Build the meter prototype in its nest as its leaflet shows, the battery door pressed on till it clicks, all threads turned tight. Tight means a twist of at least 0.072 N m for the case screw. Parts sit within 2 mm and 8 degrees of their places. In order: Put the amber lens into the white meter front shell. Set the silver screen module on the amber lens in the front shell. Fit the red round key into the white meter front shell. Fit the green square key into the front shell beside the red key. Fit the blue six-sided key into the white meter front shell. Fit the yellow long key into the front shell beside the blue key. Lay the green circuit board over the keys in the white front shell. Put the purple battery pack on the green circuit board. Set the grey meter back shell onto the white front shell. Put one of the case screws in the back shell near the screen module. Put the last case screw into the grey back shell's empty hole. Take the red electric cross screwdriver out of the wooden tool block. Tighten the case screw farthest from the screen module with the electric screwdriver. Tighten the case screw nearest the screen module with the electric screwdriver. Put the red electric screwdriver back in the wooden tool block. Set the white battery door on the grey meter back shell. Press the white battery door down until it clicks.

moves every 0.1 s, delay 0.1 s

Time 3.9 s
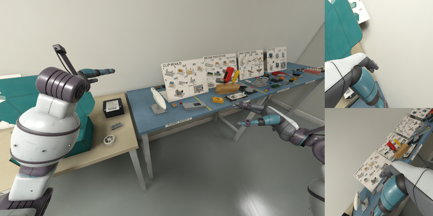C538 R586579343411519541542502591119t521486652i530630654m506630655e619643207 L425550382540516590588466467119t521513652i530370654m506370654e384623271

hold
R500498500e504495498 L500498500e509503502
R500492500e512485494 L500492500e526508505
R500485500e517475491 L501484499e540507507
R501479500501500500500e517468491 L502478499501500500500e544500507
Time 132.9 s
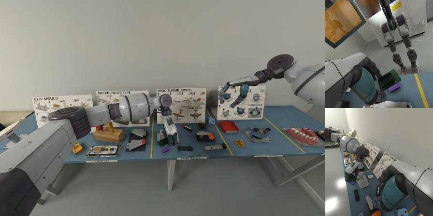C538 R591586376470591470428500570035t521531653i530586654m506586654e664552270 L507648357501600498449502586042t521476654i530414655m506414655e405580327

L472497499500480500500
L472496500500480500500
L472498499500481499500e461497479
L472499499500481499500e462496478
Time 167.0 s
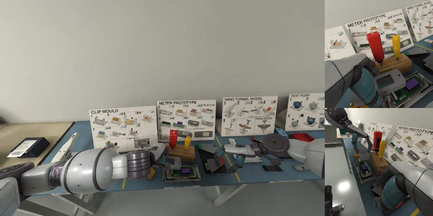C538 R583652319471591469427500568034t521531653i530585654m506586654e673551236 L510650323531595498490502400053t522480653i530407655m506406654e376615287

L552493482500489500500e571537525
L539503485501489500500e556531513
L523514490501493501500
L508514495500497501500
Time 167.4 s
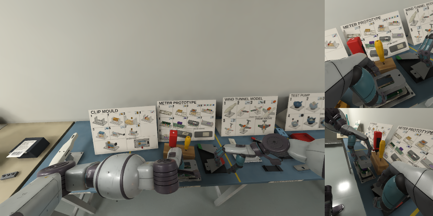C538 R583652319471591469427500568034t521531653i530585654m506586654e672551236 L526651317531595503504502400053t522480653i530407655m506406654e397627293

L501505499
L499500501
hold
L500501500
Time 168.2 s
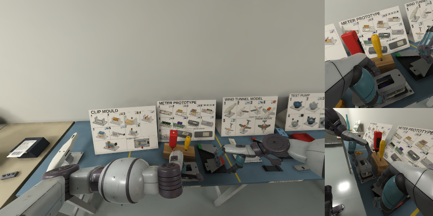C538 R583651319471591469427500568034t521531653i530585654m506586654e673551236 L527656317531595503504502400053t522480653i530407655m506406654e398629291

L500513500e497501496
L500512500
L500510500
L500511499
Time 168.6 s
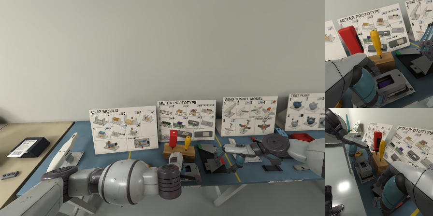C538 R583652319471591469427500568034t521531653i530585654m506586654e673551236 L527660318531595503504502400053t522480653i530407654m506406654e397630290

L500509499
hold
hold
hold
L500503500
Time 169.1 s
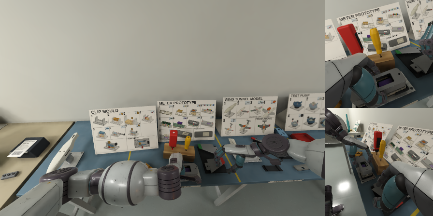C538 R583652319471591469427500568034t521531653i530585654m506586654e673551236 L527661318531595503504502400053t522480653i530407654m506406654e397630290

L500500500
L501502499
L501504499
L501504499
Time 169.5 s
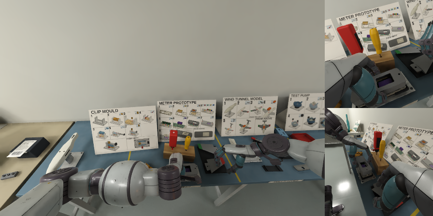C538 R583652319471591469427500568034t521531653i530585654m506586654e673551236 L527661317531595503504502400053t522480653i530407654m506406654e397630289

hold
hold
hold
L500502500
L500503500500499500500
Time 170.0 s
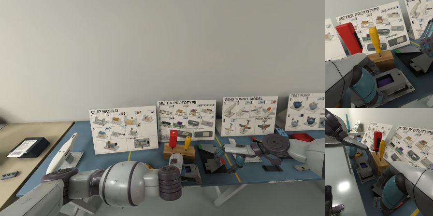C538 R583651319471591469427500568034t521531653i530585654m506586654e673551236 L527662317531595503504502400053t522480653i530407654m506406654e397631289

L500504500
L500504500
hold
hold
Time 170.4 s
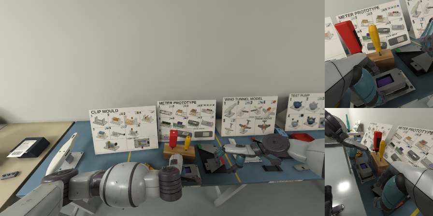C538 R583651319471591469427500568034t521531653i530585654m506586654e673551236 L527663317531595503505502400053t522480653i530407654m506406654e397631288

hold
Lt500489498i499507499m500504499
Lt500496500i500502500m500501500
L500501500t500501500i500499500m500499500
hold
Li500499500m500499500
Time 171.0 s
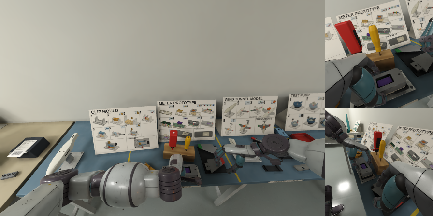C538 R583652319471591469427500568034t521531653i530585654m506586654e673551236 L527663317531595503505502400055t522481653i530406654m506406654e397631288

Lt500501500i500499500m500499500
Lt500503500i500497500m500497500
Lt500505500i500494500m500494500
Lt500503500i500495500
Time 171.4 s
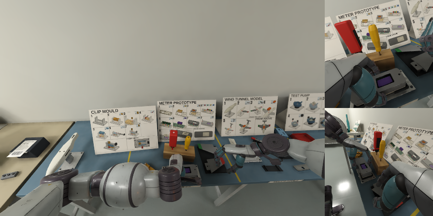C538 R583652319471591469427500568034t521531653i530585654m506586654e673551236 L527663317531595503505502400060t522484653i530403654m506403655e397631288

Lt500501500
L500498500
L500490500e501496506
L500481500e503493510
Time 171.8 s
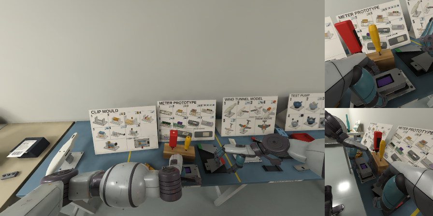C538 R583652319471591469427500568034t521531653i530585654m506586654e673551236 L527663317531595503505502400066t522486653i530399654m506399655e398631289

L500473500e505492512
L501470500e506493511
L501473500e506494511
L500479500e505495509
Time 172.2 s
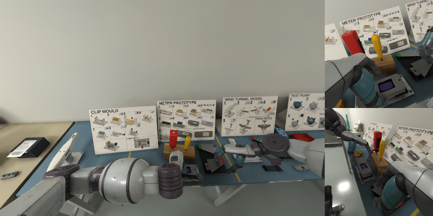C538 R583652319471591469427500568034t521531653i530585654m506586654e673551236 L527653317531595503505502400066t522486653i530399654m506399655e399629292

L500490499
L500496500
hold
hold
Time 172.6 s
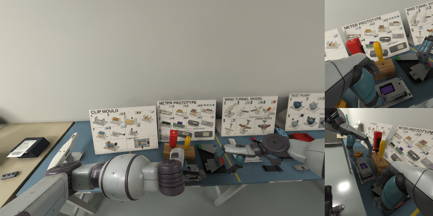C538 R583652319471591469427500568034t521531653i530585654m506586654e673551236 L527648317531595503505502400066t522486653i530399654m506399655e400627295

L500500492
L501500484
L501500480
L501501483e504505497
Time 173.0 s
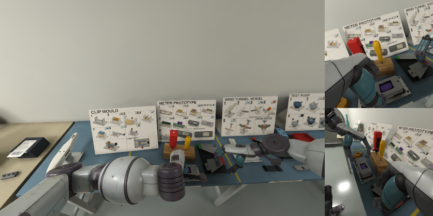C538 R583652319471591469427500568034t521531653i530585654m506586654e673551236 L527648312531595503505502400066t522486653i530399654m506399655e401629293

L501500490e502501500
hold
hold
hold
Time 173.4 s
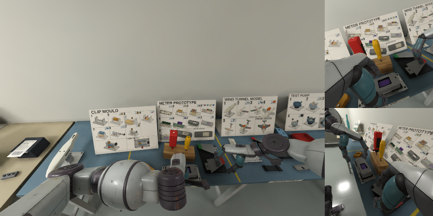C538 R583652319471591469427500568034t521531653i530585654m506586654e673551236 L527648310531595503505502400066t522486653i530399654m506399655e402630293

hold
Lt500503500i499495501m500506498
Lt499511501i496486502m501522487
Lt500521500i494481500m501538466
Lt501520499i493478497m502537450
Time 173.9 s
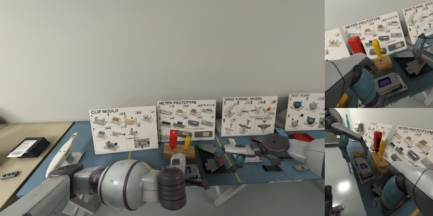C538 R583652319471591469427500568034t521531653i530585654m506586654e673551236 L527648310531595503505502400071t521493654i528389656m507415646e402630293

Lt500517497i495487497m499523455
Li494488497
Lt500505499m502502490
Lm501500497
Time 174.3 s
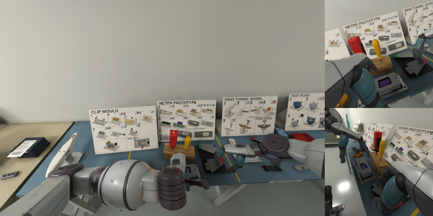C538 R583652319471591469427500568034t521531653i530585654m506586654e673551236 L527648310531595503505502400084t521513652i522371653m508446595e402630293

hold
Lm500500499
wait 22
L488501503501505501500t500492502i499510502
L475501506503511502500t500488502i499513502
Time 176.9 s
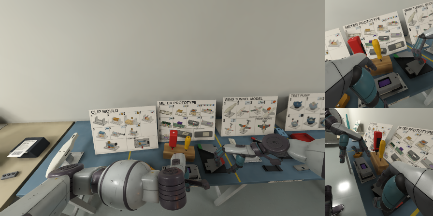C538 R583652319471591469427500568034t521531653i530585654m506586654e673551236 L527648310531595503504502400085t522514652i522371653m509445593e400629293

L464500509504516503500t500486501i500514501e441465493
L459500510504518503500t500488500i500511500e436458489
L458501511504519503500t500491500i500510500e435454484
L458501510504520503500t500491500i500510498e438453479
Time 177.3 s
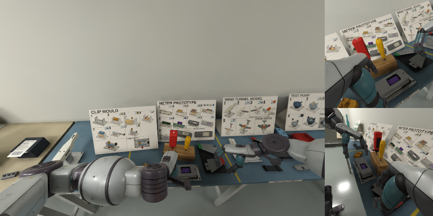C538 R583652319471591469427500568034t521531653i530585654m506586654e673551236 L513648313527596502482507402060t522497653i522388655m509445593e376613289

L458500510504520504500t500491498i501511491e442451476
L457499511504519504500t500490492i502511486e447450473
L455496514504519503500t501490487i502509484e451447471
L453493517503518503500t502490483i502508489e455445471
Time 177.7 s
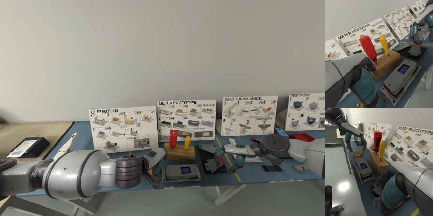C538 R583651319471591469427500568034t521531653i530585654m506586654e673551236 L496648318522598502456512411039t522484649i523404643m509445593e354594279

L453484523502515502500t502493487i502509495
L455476527502512502500t501492493i502510499
L458471529501509501500t500491497i501510500
L462467530501506501500t500491499i500505500
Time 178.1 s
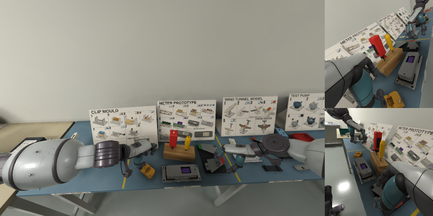C538 R583652319471591469427500568034t521531653i530585654m506586654e673551236 L480643325519598502440513421025t524475634i526414635m509445593e344578271

L464465531501504501500i500505500
L465465531500503501500t500494500
L465465531500503500500t500497500i500501500
L466465531500504500500t500501499i500503499m500500499
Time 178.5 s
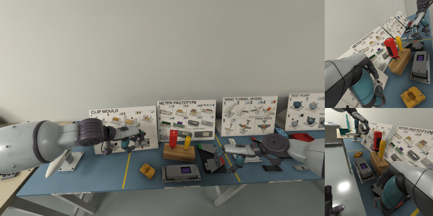C538 R583652319471591469427500568034t521531653i530585654m506586654e673551236 L463627339517598502434513426011t524465633i526422636m509445593e336561262

L466465531501504501500t500502500i500501500m500501500
L466465531501503501500t500498500m500501500e496482493
L465465531501503501500t500496500m500500501e497484495
L465465530500503501500t500496500
